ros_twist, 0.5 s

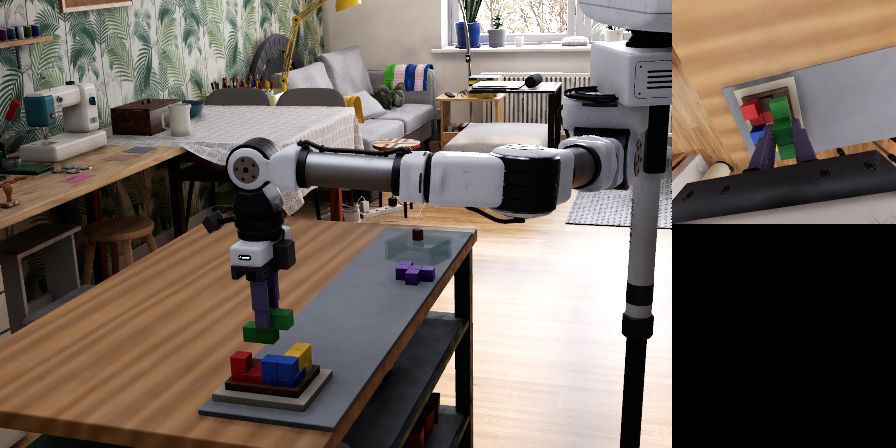R 789 235 980, -1 0 -100, -34 -94 1, 22. Base. Camera 687 1490 1466, 0 -96 -27, -100 2 -4

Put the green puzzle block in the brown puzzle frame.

twist: {linear: {x: -0.001, y: 0.001, z: -0.052}, angular: {x: 0.00, y: 0.00, z: 0.00}}
gripper: {position: 0.013}
cmd_vel: {linear: {x: 0.000, y: 0.000}, angular: {z: 0.000}}
